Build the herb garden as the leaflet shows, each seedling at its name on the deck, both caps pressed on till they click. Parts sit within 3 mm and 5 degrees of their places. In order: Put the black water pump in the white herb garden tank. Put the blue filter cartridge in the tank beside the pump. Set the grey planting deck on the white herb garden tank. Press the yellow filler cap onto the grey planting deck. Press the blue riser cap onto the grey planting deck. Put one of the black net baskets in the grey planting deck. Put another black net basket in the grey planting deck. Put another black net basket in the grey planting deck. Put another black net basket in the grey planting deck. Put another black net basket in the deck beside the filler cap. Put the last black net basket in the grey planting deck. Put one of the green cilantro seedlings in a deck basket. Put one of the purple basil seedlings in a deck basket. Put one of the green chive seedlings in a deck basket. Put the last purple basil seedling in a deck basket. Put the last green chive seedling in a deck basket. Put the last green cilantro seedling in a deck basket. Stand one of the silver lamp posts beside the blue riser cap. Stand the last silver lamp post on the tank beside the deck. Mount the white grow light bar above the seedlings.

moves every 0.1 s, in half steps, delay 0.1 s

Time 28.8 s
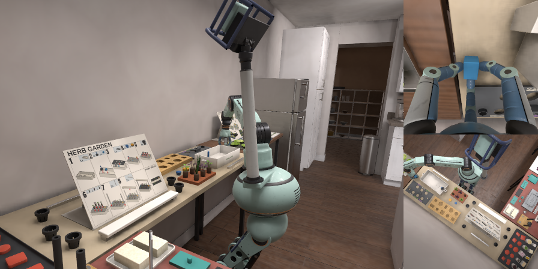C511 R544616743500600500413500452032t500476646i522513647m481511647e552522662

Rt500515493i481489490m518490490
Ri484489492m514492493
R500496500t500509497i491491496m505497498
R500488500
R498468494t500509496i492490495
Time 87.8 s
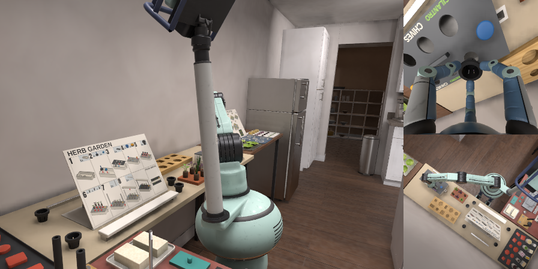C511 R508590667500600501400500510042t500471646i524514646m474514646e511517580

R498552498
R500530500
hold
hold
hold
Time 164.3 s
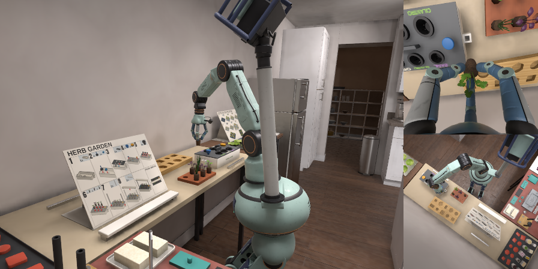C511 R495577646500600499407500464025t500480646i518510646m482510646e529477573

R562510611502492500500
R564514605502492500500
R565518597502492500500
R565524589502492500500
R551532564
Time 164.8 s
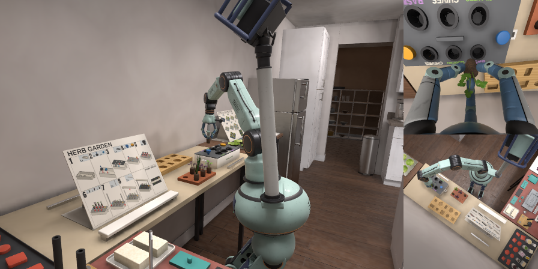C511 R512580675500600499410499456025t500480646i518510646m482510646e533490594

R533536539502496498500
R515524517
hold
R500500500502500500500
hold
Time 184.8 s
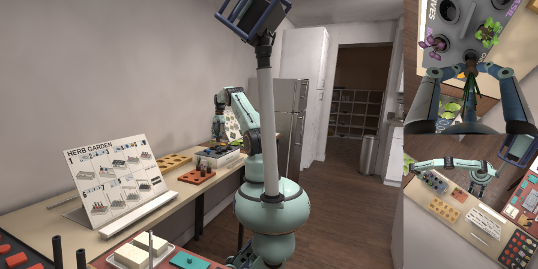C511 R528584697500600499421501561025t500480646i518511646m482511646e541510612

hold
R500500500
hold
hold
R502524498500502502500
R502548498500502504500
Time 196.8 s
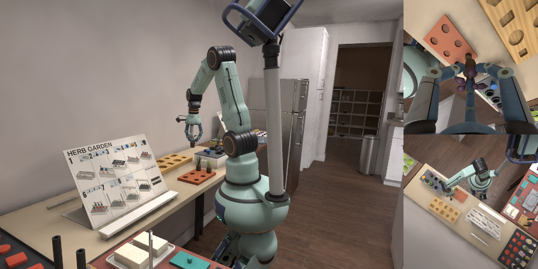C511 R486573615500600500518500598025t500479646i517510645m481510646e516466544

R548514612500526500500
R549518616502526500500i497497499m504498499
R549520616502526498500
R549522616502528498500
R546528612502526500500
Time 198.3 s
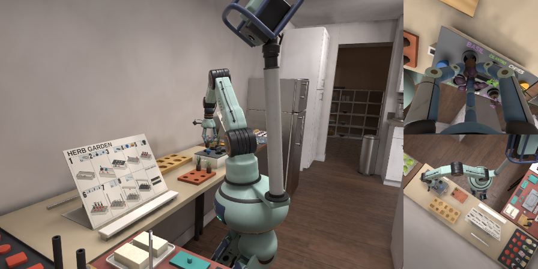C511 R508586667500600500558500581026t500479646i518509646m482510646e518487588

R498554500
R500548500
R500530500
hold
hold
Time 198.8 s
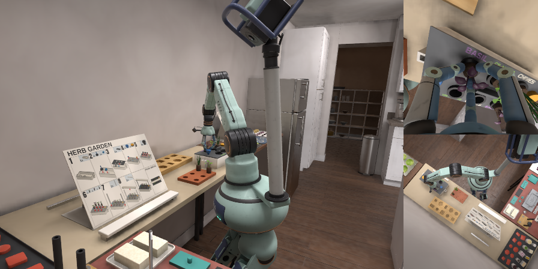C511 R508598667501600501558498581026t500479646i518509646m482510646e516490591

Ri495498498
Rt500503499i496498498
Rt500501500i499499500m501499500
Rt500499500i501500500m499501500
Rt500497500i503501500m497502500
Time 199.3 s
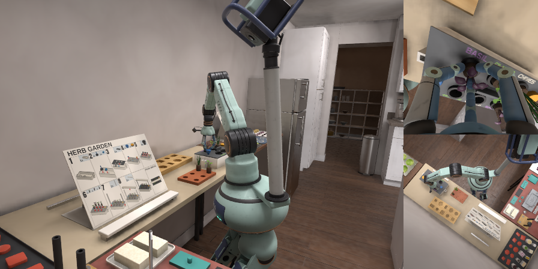C511 R508598666501600502558498581026t500479646i518510646m481510646e516490591

Rt500495500i505502500m496503500
Rt500484500i515509500m486508500
Rt500483500i515510500m486508500
hold
Rm494503500
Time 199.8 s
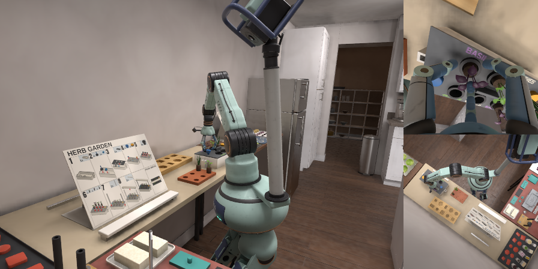C511 R508598666501600502558498581059t500462646i532518646m468518646e516490591

hold
R500498500
R500480500
R500466500
R500474500
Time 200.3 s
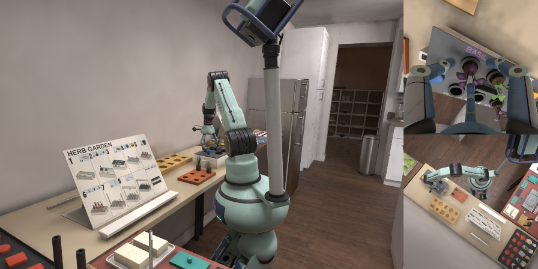C511 R508595666501600502558498581066t500459646i535520646m465520646e517490591

hold
hold
hold
hold
R500486500t500506500i495497500m505497500
R500468500t500501500i499499500m502499500
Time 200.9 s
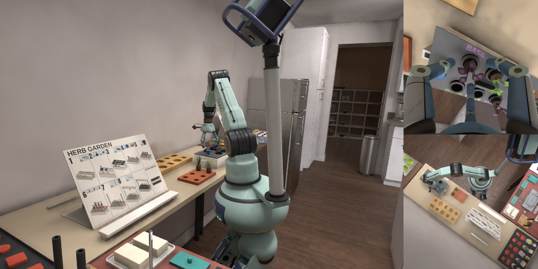C511 R508592666501600501558498581066t500459646i535520646m465520646e517489590

R500454498t500504499i494496499m506497499
R499448492t500505500i496498500m504498500
R489454457498496500500t500504500
R478462418498490500500t500504501i497498501m503498501
R472478392498488500500t500504500i497498500m504498500
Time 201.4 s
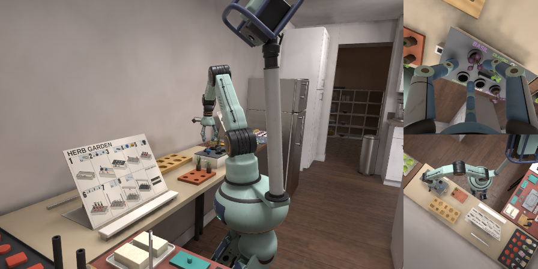C511 R506581660501600501556499583052t500466646i529517646m471517646e517483583

R471498383498488500500t500503499i497498499m504498499
R471510381498490500500t500502500i498499500m502499500
R471514385498490500500t500503499i496498499m503498499
R472518392498490502500t500499501i501501501m499500501
R474524398498490502500t500502499i497498499m504498499
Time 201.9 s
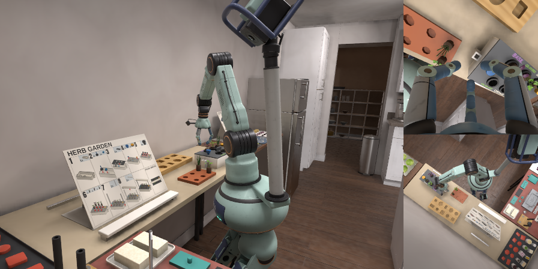C511 R499581629500600501547499588042t500471646i525514646m475514646e515470560

R480528424496492500500t500499501i501500501m499501501
R488528453496494500500
R494520477t500499501
R498506494
hold
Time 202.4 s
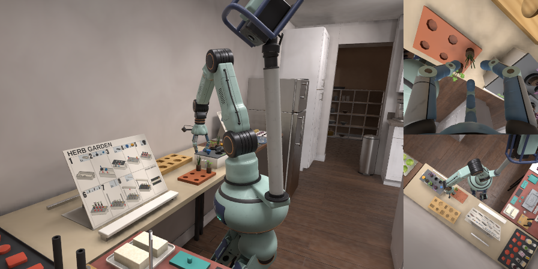C511 R495587614500600500542500591044t500470647i526515647m474515647e515468551

hold
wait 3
R500528498
R502556498
R502574500
R500582500
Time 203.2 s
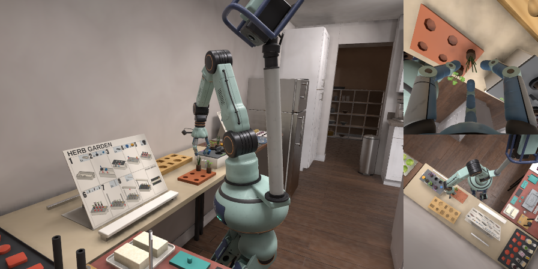C511 R495593613500600499542500591044t500470647i526515647m474515647e513469555

R500576500
R500562500502500500500
R500534500
hold
hold
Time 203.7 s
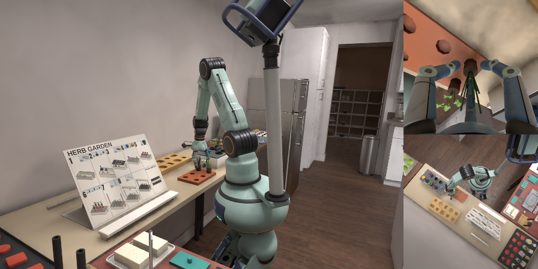C511 R495610614500600500542500591044t500470647i526515647m474515647e507476566

hold
Rt500507500i494497500m506497500
Rt500502499i497499499m503498499
Rt500505499i493496498m507496498
Rt500505500i496497500m505497500
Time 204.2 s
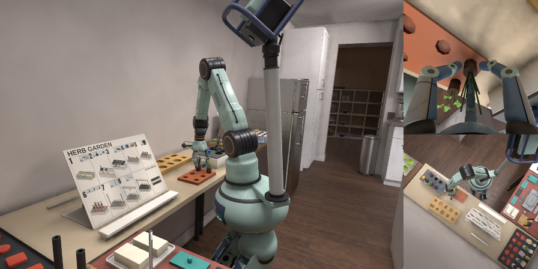C511 R495610614500600500542500591037t500474647i523513647m477513647e507476566

Rt500504501i497498501m503498501
Rt500504501i497498501m503498501
Rt500502499i497499499m502498499
Rt500505498i494497497m506496497
R500496500
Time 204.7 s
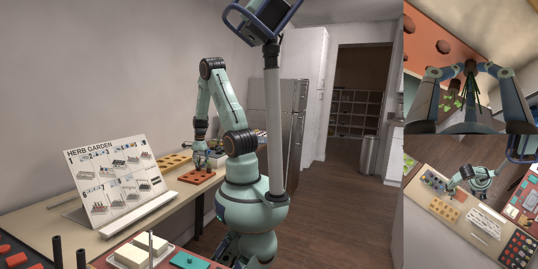C511 R495610614500600500542500591027t500478647i518510647m482511647e507476566

R500478500t500505498i495497498m506497498
R504454502
R519432519500508500500
R537420541500516500500
R552422560500520500500
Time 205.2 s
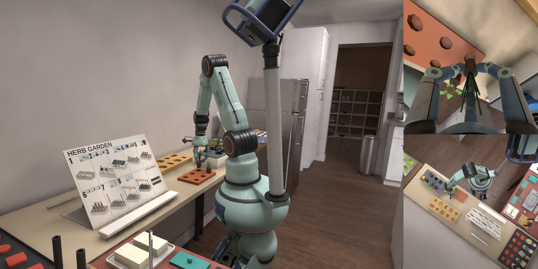C511 R497601615500600500544500590025t500479646i517510646m483510647e511472561

R562430575500522500500
R564440581500522500500
R564448585500520498500
R567454593500520498500
R567464595500522498500
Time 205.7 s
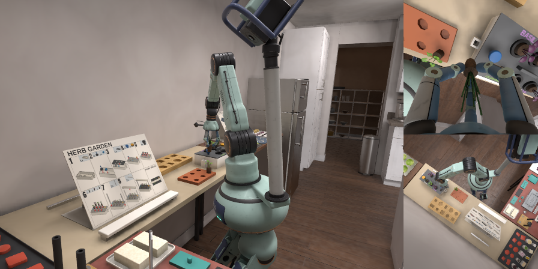C511 R513582635499600500561500579025t500479646i517510646m483510647e520471564

R567476597500522498500
R565492597500520500500
R563512593502518500500
R556528581502516498500
R540540557502514498500
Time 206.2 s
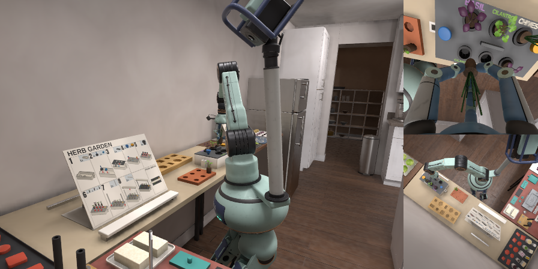C511 R531578661499600499575501566025t500479646i517510646m483510647e528480582

R520544530502510500500
R505530510502506500500
hold
hold
R500500500
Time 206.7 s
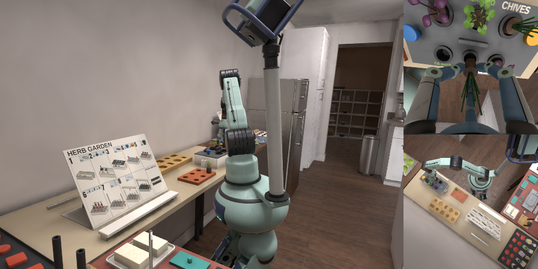C511 R537586670500600500581500559025t500479646i517510646m483510647e531487591

hold
hold
hold
R498524500500500498500
R498548502498500496500
R498556502
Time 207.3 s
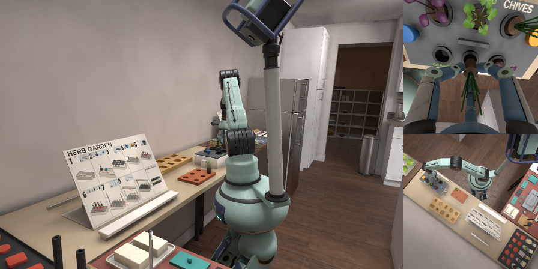C511 R537589670501600500581499559025t500479646i517510646m483510647e530487592

R500550502
R500530500
R500510498t500504499i496496498m506496497
hold
hold
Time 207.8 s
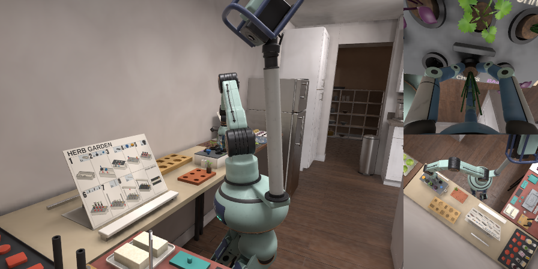C511 R536598670502600499581499559025t500479646i518510646m483510646e530492596

hold
hold
hold
R502500502
hold
R500500500
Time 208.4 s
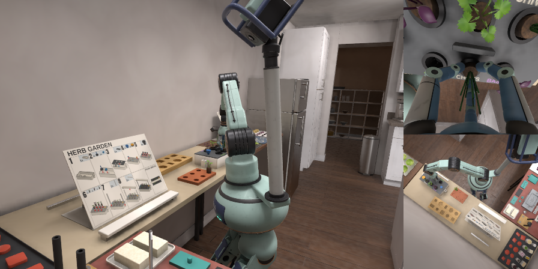C511 R537598670502600499581499559025t500479647i518509646m483510646e530492596

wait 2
Rt500502499i497499499m502498499
Rt500501500i499500500m501500500
Rt500498500i502501500m498501500
Rt500496500i504502500m497502500
Rt500491500i508504500m492505500
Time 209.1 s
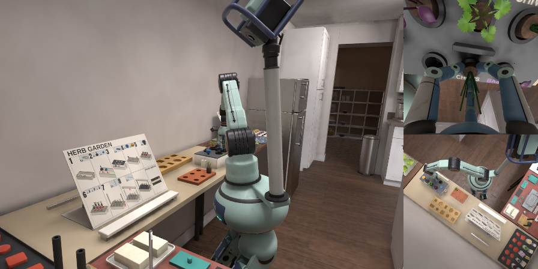C511 R537598670502600499581499559027t500478647i519510647m482511647e530491596

Rt500493500
Ri504503500m495503500
hold
Rm499500500
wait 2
R500484500t500489500i510506500m490506500
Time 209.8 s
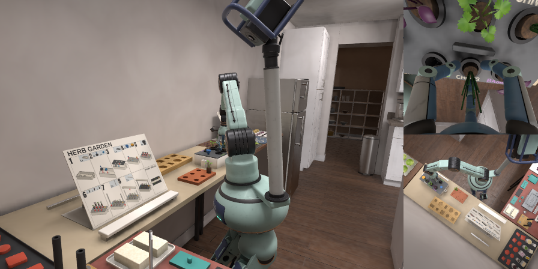C511 R537598670502600499581499559044t500470647i526514646m474515647e530491596

R500464500
R498432498500494500500
R494404496500486500500
R485384487500482500500i501501500
R474386472500480500500
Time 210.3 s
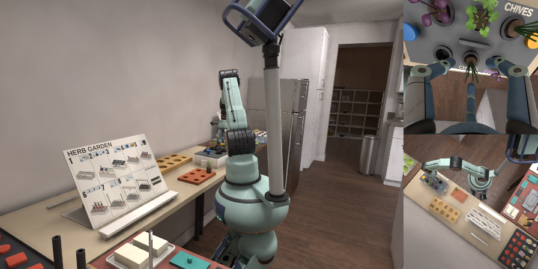C511 R536584670502600500577499563066t500459647i535520647m465521647e530486590

R458420445498478500500
R444464419498478500500
R441512403498476502500
R450550400498478502500
R458566396498478500500
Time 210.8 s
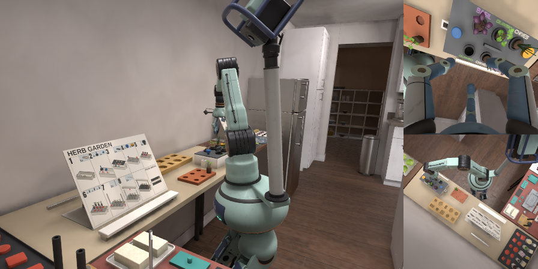C511 R524568653501600500563499578067t500459647i535520647m465521647e525474572

R464566397500476500500
R468562393500476502500
R471558387498474502500
R473546388498474502500
R474538394498476502500
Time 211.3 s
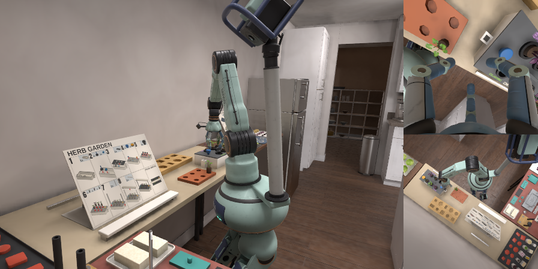C511 R514585623501600501543499590067t500459647i535520647m465521647e520468556

R482536420498480500500
R490536449498484500500
R496524478
hold
R500500500500500502500
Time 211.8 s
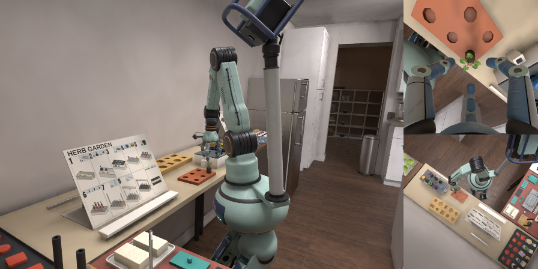C511 R510595605501600500527500596067t500459647i535520647m465521647e518466549

hold
hold
R500516498
R498536498
R498550498
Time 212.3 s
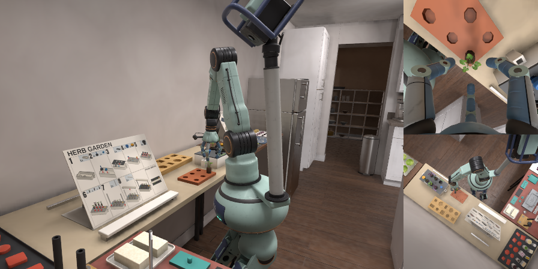C511 R510596605500600500527500596067t500459647i535520647m465521647e518466550

R500556500
R500552500
R500540500
R500520500
hold
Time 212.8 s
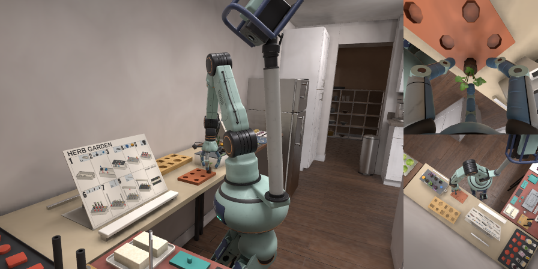C511 R510609605500600500527500596067t500459647i535520647m465521647e514471561

hold
Rt500507500i495497500m505497500
Rt500513500i490494500m510494500
Rt500513500i490494500m510494500
Rt500513500i490494500m510494500
Ri489494500m510494500
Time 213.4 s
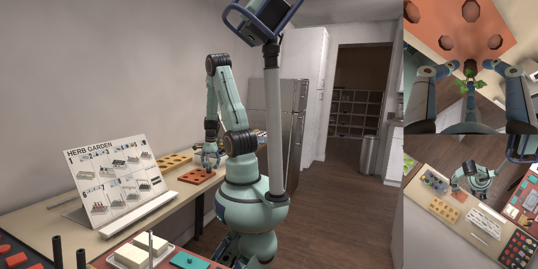C511 R510610604500600500527500596047t500470647i528516647m472516647e514471562

Rt500506500i494497500m506496500
Rt500504500i495497500m505497500
Rt500503499i497498499m503498499
Rt500506497i494496497m506497497
hold
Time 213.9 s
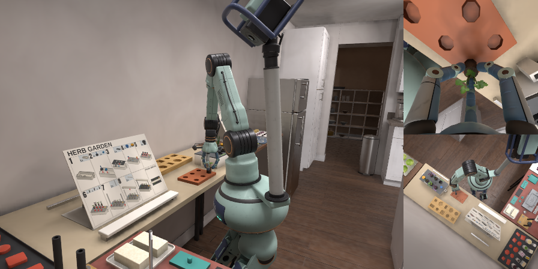C511 R510610604500600500527500596027t500479647i519511647m481511647e514471562

R500498500i494497498m506497498
R500482500t500504499
R502460502m505496498
R507440517
R513428537
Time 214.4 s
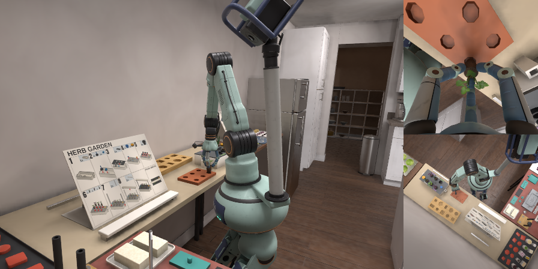C511 R510605605500600500527500596025t500481646i518510647m482511646e515470558

R521428564
R528438580
R535448591500502498500
R539456595500502498500
R540468599500502500500
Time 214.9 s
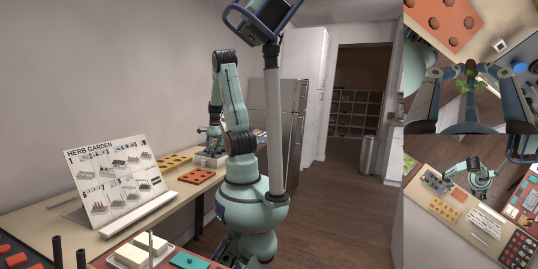C511 R516588622500600500528500596025t500480647i517510647m482510646e521468557

R538478599500502500500
R534490599
R527502590502502498500
R517514567
R507520543
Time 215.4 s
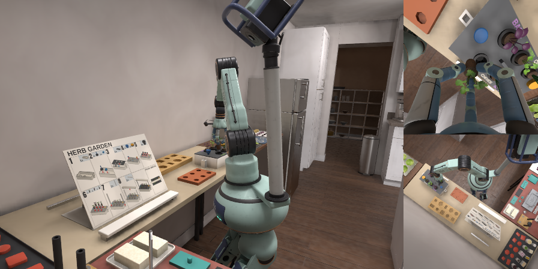C511 R526583649500600499530501595025t500480647i517510647m482510646e525475575

R502514520
hold
R500500500
hold
hold
